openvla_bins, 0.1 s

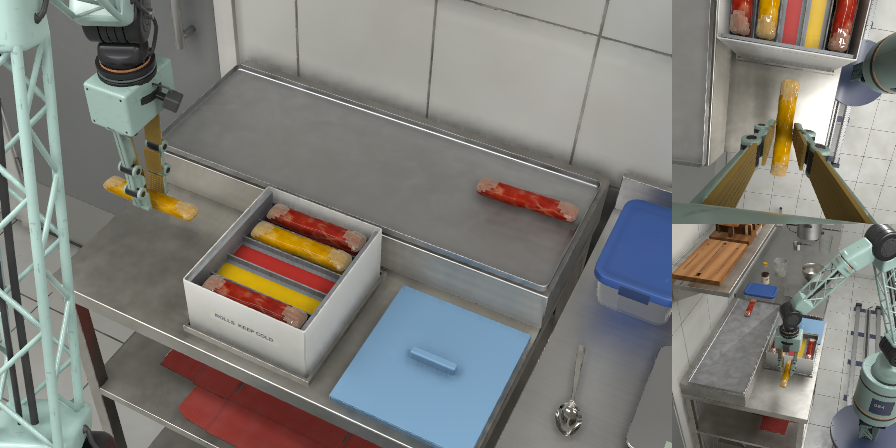R -317 -60 1574, 0 72 69, -47 61 -64, 33. Base. Camera 1209, 0 -72 -69

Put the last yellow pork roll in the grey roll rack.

142 135 120 128 128 128 47 128 128 128
